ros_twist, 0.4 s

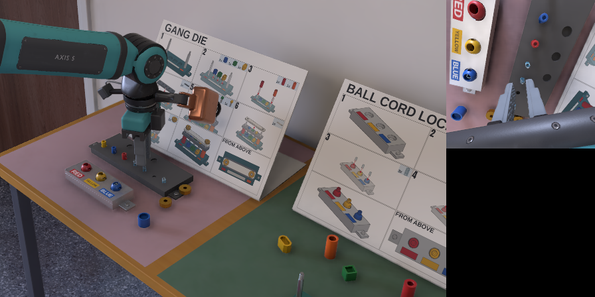R 586 -189 55, 0 0 -100, 98 22 0, 18. Camera -413 -825 837, 77 35 -54, 43 -90 3

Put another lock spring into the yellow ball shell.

twist: {linear: {x: 0.003, y: 0.000, z: 0.002}, angular: {x: 0.00, y: 0.00, z: -0.02}}
gripper: {position: 0.018}
